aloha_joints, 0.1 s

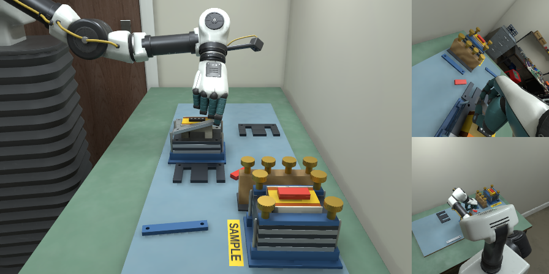R joints 51 8 44 -30 -98 86, 567 -408 112, -8 5 -100, -13 -99 -4, 6, tips 18 32 107, 18 61 109, 6 45 63, -10 44 56, -22 42 51. Torso joints 385. Base. Camera 452 -1109 398, 12 90 -41, 99 -14 -1
[0.884, 0.137, 0.766, -0.526, -1.709, 1.507, 0.06, 0.018, 0.032, 0.107, 0.018, 0.061, 0.109, 0.006, 0.045, 0.063, -0.010, 0.044, 0.056, -0.022, 0.042, 0.051, 0.385, 0.000, 0.000, 0.000]

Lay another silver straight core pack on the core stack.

[0.890, 0.131, 0.692, -0.525, -1.664, 1.558, 0.00, 0.018, 0.053, 0.093, 0.022, 0.041, 0.096, 0.006, 0.045, 0.063, -0.010, 0.043, 0.056, -0.021, 0.041, 0.051, 0.385, 0.000, 0.000, 0.000]
